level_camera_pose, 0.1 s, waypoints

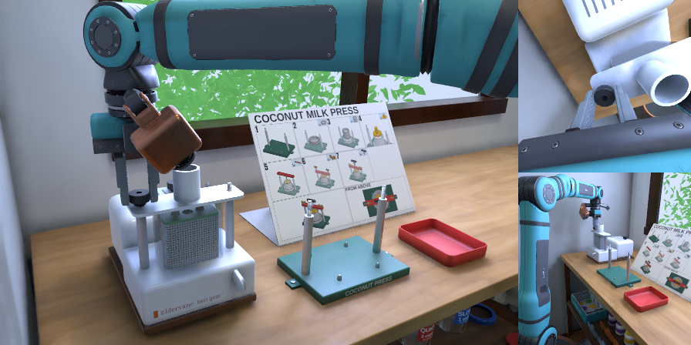R -174 236 584, 0 100 0, 94 0 34, 30. Camera 1265, 1 32 95, 100 -2 0
R457559396500600500594500534030

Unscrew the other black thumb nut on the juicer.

R457559396500600500571500570000
